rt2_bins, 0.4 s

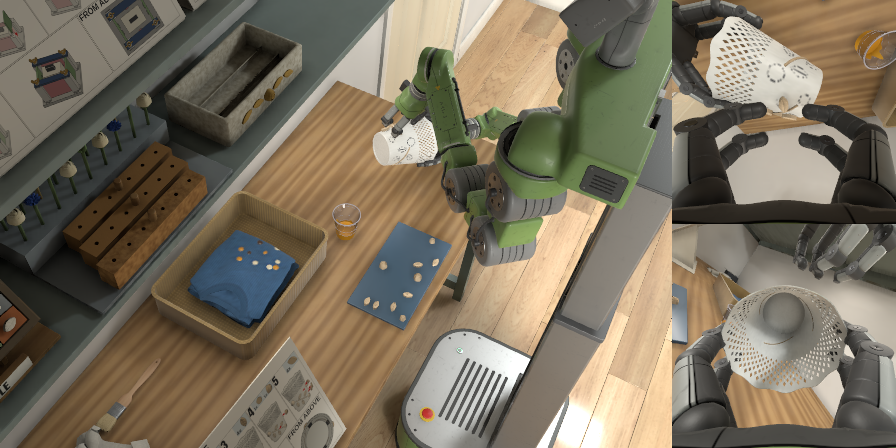R 438 -247 161, 57 81 14, 56 -51 65, 112, tips 18 -65 147, 18 64 147, -18 64 147, -18 -62 147. L 475 -183 259, 30 -10 -95, 29 96 -1, 34, tips 18 25 131, 18 -25 131, -18 -25 130, -18 25 131. Base. Camera -22 1138 1606, 28 -55 -78, -87 -49 3

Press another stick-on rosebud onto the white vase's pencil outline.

0 128 128 128 145 153 133 59 128 128 128 128 128 128 128 128 128 128 128 128 68 164 89 131 143 48 185 128 128 128 128 128 128 128 128 128 128 128 128 128 128 128
